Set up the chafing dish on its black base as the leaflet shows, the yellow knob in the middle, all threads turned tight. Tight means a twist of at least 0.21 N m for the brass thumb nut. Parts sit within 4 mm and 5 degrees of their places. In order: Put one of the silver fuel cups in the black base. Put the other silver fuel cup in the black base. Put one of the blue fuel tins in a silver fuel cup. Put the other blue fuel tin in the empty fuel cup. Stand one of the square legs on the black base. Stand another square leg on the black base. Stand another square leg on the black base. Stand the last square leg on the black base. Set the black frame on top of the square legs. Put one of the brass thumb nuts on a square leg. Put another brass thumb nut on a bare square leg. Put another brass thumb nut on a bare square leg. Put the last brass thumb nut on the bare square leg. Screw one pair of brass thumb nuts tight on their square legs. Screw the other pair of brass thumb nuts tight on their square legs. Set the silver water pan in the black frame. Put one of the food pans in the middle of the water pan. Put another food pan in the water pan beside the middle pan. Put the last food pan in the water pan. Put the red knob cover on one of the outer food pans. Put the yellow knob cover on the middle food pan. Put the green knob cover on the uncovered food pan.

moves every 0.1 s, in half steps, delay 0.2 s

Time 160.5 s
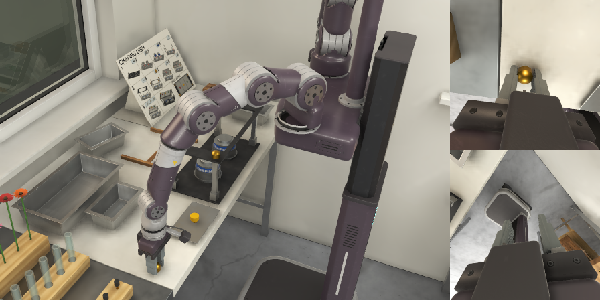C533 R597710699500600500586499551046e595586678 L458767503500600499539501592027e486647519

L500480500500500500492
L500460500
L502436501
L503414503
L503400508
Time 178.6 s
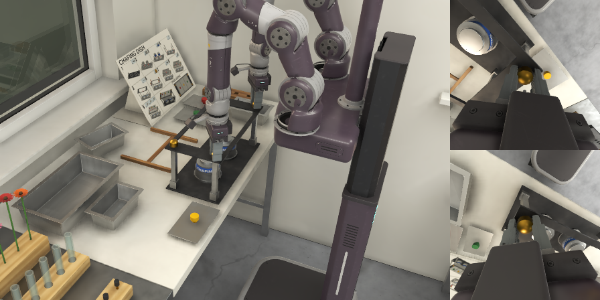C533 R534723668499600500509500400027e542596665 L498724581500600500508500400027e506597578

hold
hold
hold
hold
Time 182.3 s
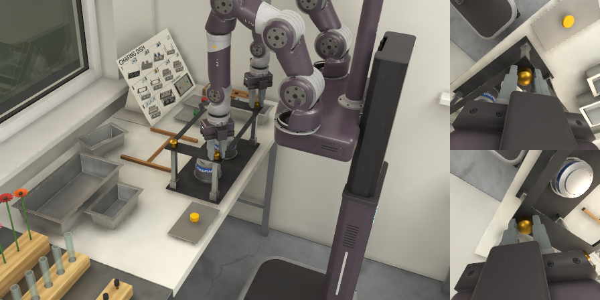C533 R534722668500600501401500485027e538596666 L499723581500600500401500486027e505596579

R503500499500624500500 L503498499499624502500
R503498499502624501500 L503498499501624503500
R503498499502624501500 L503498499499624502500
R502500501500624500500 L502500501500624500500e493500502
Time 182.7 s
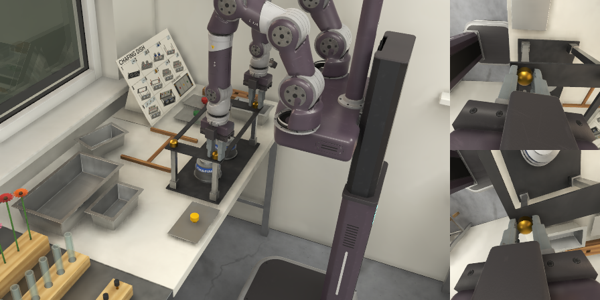C533 R534722668500600501427499569027e539596665 L499723581500600500428499569027e507597577

R502500501500624500500 L502500501500624500500
R503498499502624501500 L502500501502624501500e496500500
R503498499502624501500 L502498501502624501500e498502499
R503500499502624501500 L503498499502622501500e501502498
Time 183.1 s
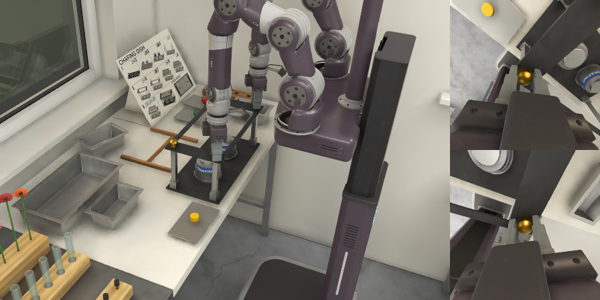C533 R534723668501600501509499600027e541596664 L499724582500600500510500600027e507597577

R503500499502624501500 L504498500502624501500e500500500
R503500499502624501500 L504498500500624500500e500500500
R502500501500624500500 L504498501500624500500e497500501
R504500501500624500500 L503498499500624500500e497500501
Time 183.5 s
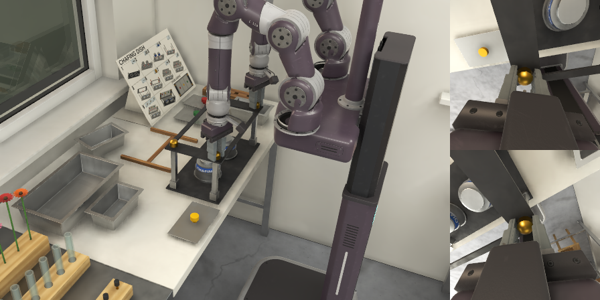C533 R534723668501600500576499564027e541596664 L499724582501600501577499564027e507597577

R504500500501624498500 L503498499500624500500e498502499
R503500499503624499500 L503498499500624500500e477498509
R503500499503622499500 L503498499500622500500e485498507
R503500499500624500500 L504498500502624501500e497500501
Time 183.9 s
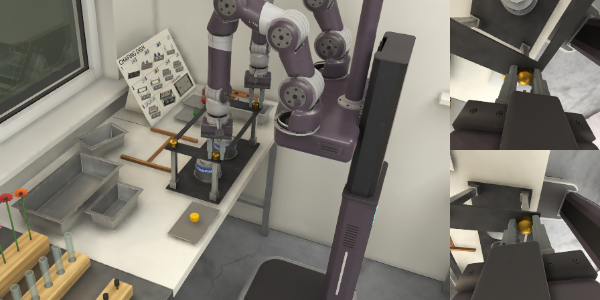C533 R534723668500600499598500480027e542596665 L499724582501600500598499479027e507597577

R504500500500624500500 L504498500501624503500
R503500499500624500500 L503498499501624503500
R503500499500616500500 L501498498500616500500
R503498499500574500500 L501498498500574500500
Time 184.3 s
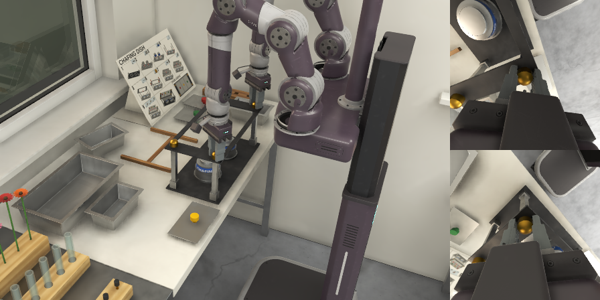C533 R534723668500600500535500406027e542596664 L499724581501600500535499406027e507597578

R503498499500528500500 L501498498500530500500
L503498499
hold
R503498499500492500510 L503498499502490501510
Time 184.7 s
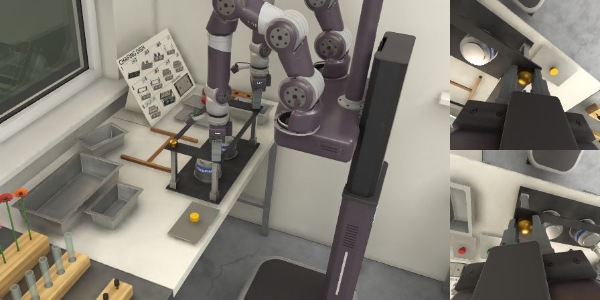C533 R534723668499600500503500400027e543596664 L499724581501600500502500400027e506597578

R503498499500450500500 L503498499502450501500
R503500499500404500500 L503498499500404500500
R503500499500380500500 L502500501501380498500
R501500498500374500500 L502500501503374499500
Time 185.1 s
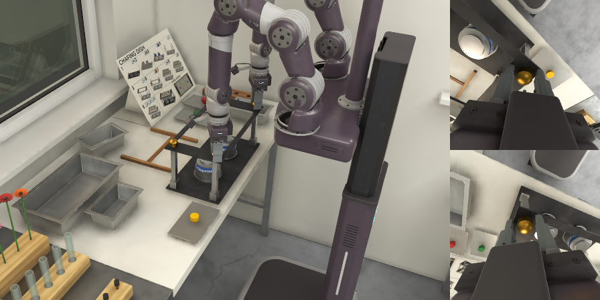C533 R534723668500600500536500407037e543596664 L499723581501600500536500407037e507597577

R501498498498376499500 L501500498502376501500
R503498499498376499500 L503498499500376500500
R504498500499376502500 L503498499501376498500
R502500501499376502500 L502498501503376499500
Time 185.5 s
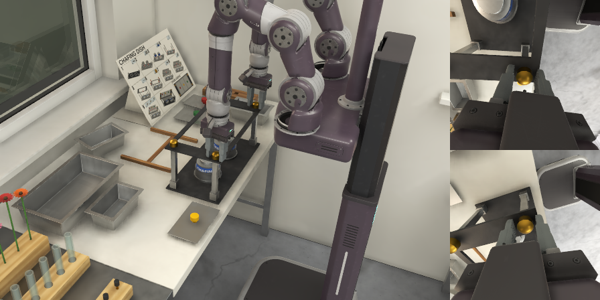C533 R534723668501600499596499471037e541596665 L499724581500600501595500470037e507597577

R503500499500378500500 L503500499502378501500
R503498499500378500500 L503500499500378500500
R503498499500376500500 L503498499501376498500
R503500499498376499500 L503498499503376499500
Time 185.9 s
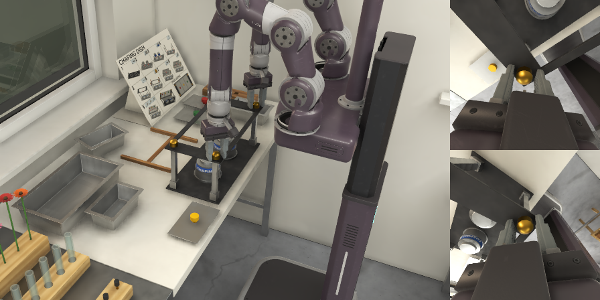C533 R534723668500600500588500547037e542596664 L499724582499600502589500546037e508597576

R503500499498376499500 L503500499503376499500
R503498499500376500500 L503500499502378501500
R503498499500376500500 L503498499500376500500
R503500499500378500500 L503498499500376500500
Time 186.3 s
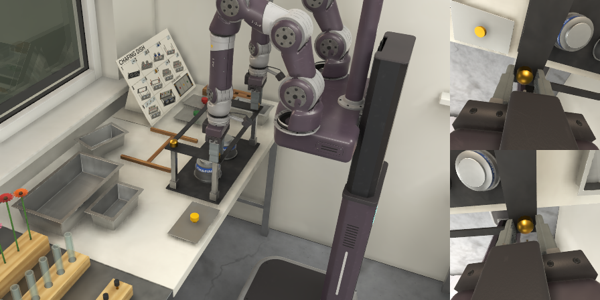C533 R534723668501600500518500598037e541596665 L499724581499600501519499598037e508597577

R503500499499378502500 L502498501503376499500e510502497
R503500499499376502500 L503498499503378499500
R503498499500376500500e497500501 L503500499502376501500e515504493
R503498499500376500500 L503500499500376500500
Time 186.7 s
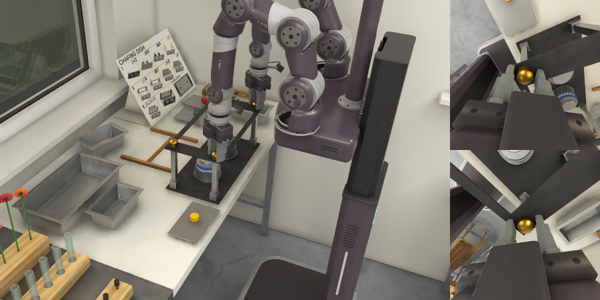C533 R534723668500600500427500568037e539596665 L499724581499600500427499569037e512597576

R503498499500376500500e490500503 L503498499500376500500e523506491
R503500499500376500500 L503496499500376500500
R500500500500376500500 L501498498500376500500
R500500500500392500483 L501500498501392498482
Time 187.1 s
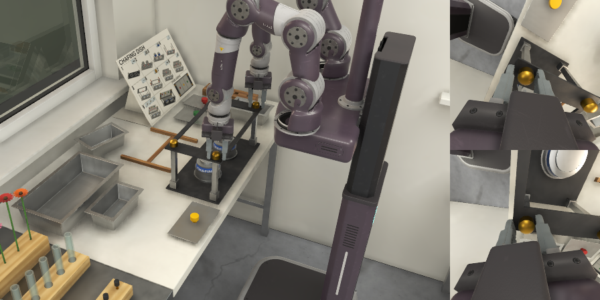C533 R534723668500600501401500485037e538596666 L499724581499600499401499486037e516599574

R501498498500474500500 L502500501500474500500
R503498499500566500500 L503498499499566502500
R503498499500616500500e504500500 L503498499499616502500e497498503
R503498499500626500492 L503498499500626500500
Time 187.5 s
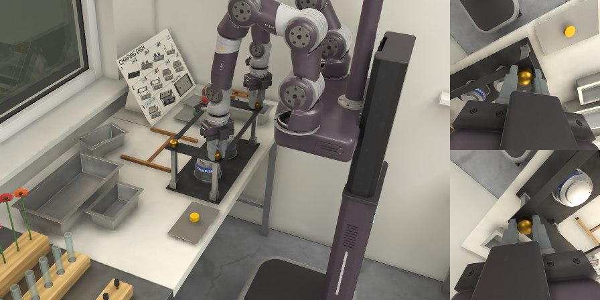C533 R534723668500600501407500464027e538596666 L499724581500600499407499464027e516599574

R503498499502626501500 L502498501500626500500
R503498499502626501500 L502500501500626500500e480496507
R503498499502624501500 L502500501500624500500
R503498499500624500500 L503498499499624502500
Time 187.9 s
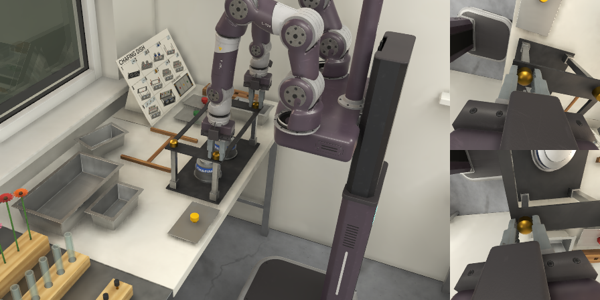C533 R534723668500600501409500541027e539596665 L499724581499600499409499541027e514598575

R503498499500624500500 L503500499499626502500
R504498500500624500500 L503500499498624499500
R504498500500624500500 L504500500498624499500
R503498499501624498500 L504500500500624500500
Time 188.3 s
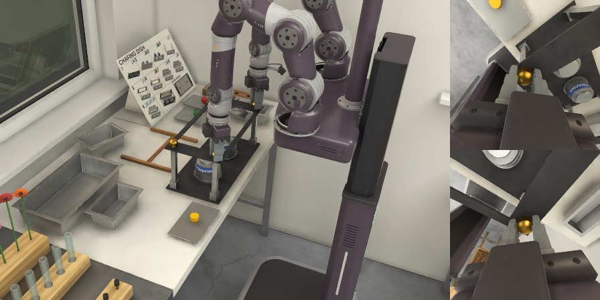C533 R534723668500600500475500597027e541596664 L499724581498600501476499597027e510597576

R503498499501624498500 L504500500499624502500
R503498499503624499500 L503500499499626502500
R503498499502624501500 L505500498497626501500
R503498499502618501500 L505498498498620499500
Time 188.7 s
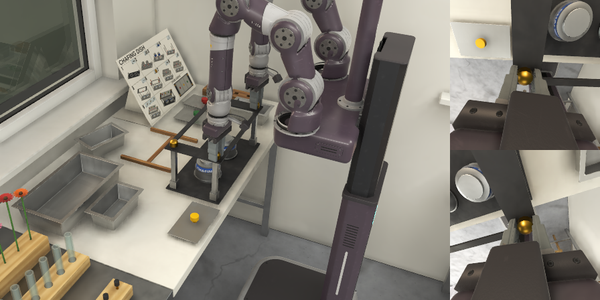C533 R534723668501600499569500573027e541596665 L498724582499600502569499572027e508597576

R503498499502590501500 L505498498498590499500
R503498499501562498500 L505498498500560500500
R503498499500492500500 L503498499500494500500
hold
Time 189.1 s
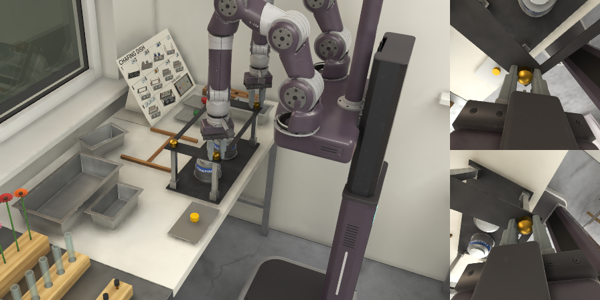C533 R534723668500600500599500515028e542596665 L499724581500600502599500515027e507597576

L502498501500482500500
hold
hold
L502498501500546500500
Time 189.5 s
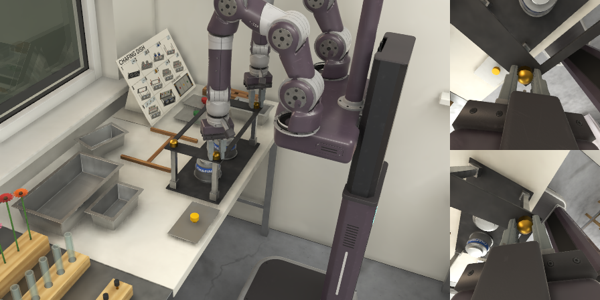C533 R534723668500600500596500527027e542596664 L499724581500600502597499525027e507597577

L502500501500596500500
L503500499499624502500
R503498499500500500500 L503498499500500500500
hold
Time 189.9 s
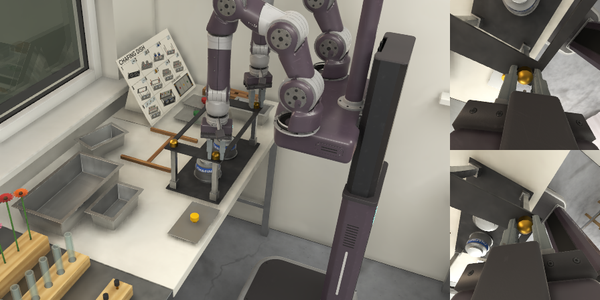C533 R534723668500600500596500527027e542596664 L499724582501600502598499482028e506597577

hold
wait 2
R503498499500502500500 L503498499500500500500
R503498499500512500500 L503498499500510500500
R503498499500524500500 L503498499500522500500
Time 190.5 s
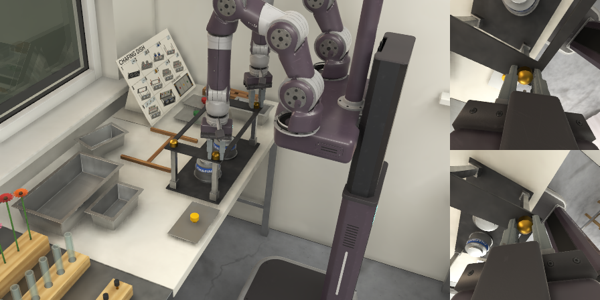C533 R534723668500600500596500527027e542596664 L499724582501600502600499493027e506597577

R503498499500528500500 L503498499500528500500
R502498501500526500500 L503498499500526500500
R502498501500522500500 L503498499500520500500
R503500499502518501500 L503498499500516500500
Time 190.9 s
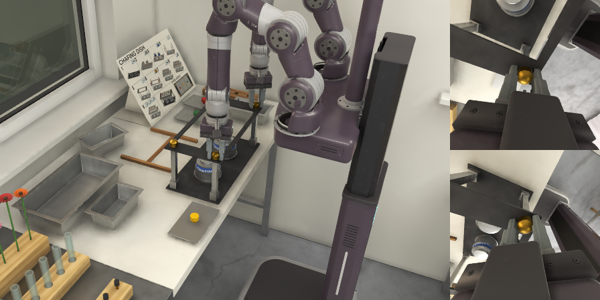C533 R534723668500600499599500513027e542596665 L499724582501600502598499479027e506597577

R503500499502512501500 L503498499500510500500
R503498499500506500500
hold
hold
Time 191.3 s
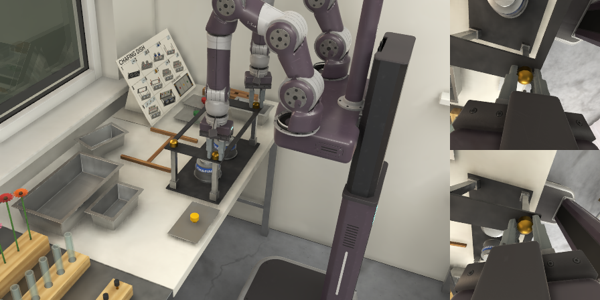C533 R534723668500600500600500503027e542596664 L499724582501600501596499470027e506597577

R503498499500500500517 L503498499500502500517
hold
hold
R503500499 L502500501
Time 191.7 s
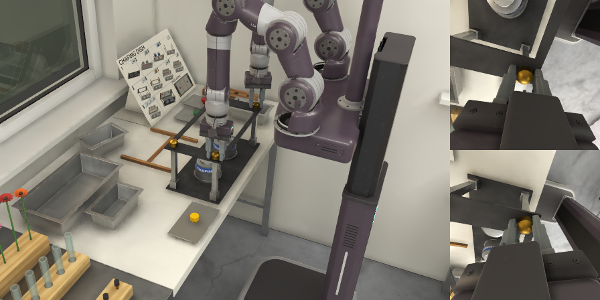C533 R534723668500600500600500503044e542596664 L499724581501600501595499470044e506597577

R503500499500492500500 L502500501499492502500
R503500499500452500500 L501498498499452502500
R503498499500408500500 L501498498497408501500
R503498499500384500500 L503498499497382501500
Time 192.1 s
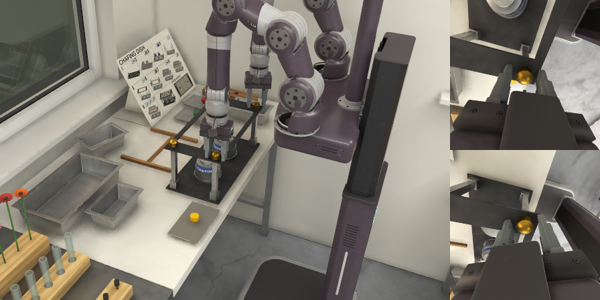C533 R534723668500600500600500508044e542596664 L499724582501600501597500475044e507597577

R500498500499378502500 L503498499500378500500
R502494501499378502500 L503494499502380501500
R503488499499380502500 L503490499502380501500
R503482499500380500500 L503482499500380500500
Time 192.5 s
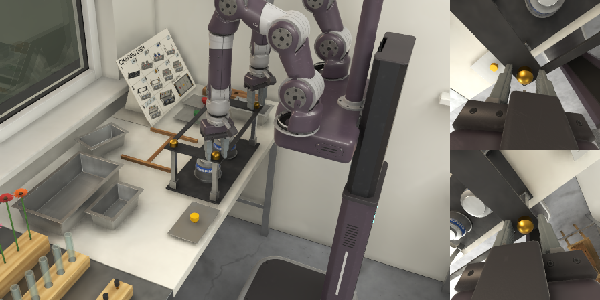C533 R534723668500600500570500572044e542596664 L498724582500600500590500545044e507597578

R503478499500380500500 L503476499501380498500
R503472499500380500500 L502472501503380499500
R500468500500386500500 L502468501502386501500
R496470500500420500500 L497470501500420500500
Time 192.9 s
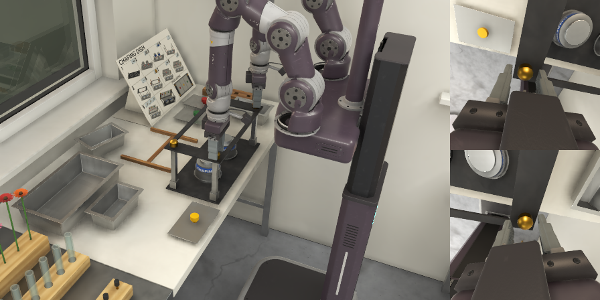C533 R534719668500600500479500598044e543591664 L498720582500600500513500599044e507592578

R488474504500452500500 L490474503500450500500
R466476515500446500500e508492497 L472478511500446500500e491484501
R441476525500422500500e501494498 L452478518502422501500e494490498
R427480530500404500500e491502501 L442482523502406501500
